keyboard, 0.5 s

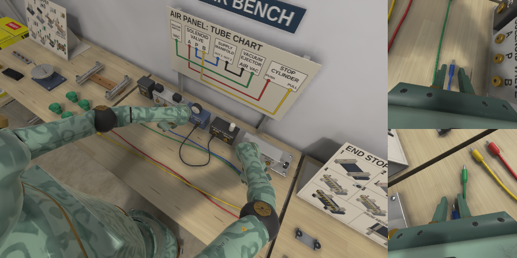R 312 795 202, 39 81 -44, -75 0 -66, 24. L -133 774 516, -50 81 31, 53 0 85, 28. Base. Camera 811, 3 85 53, 100 -4 0

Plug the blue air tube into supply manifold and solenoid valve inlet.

R> a10 f1 w11 L> a3 f14 w1 q1
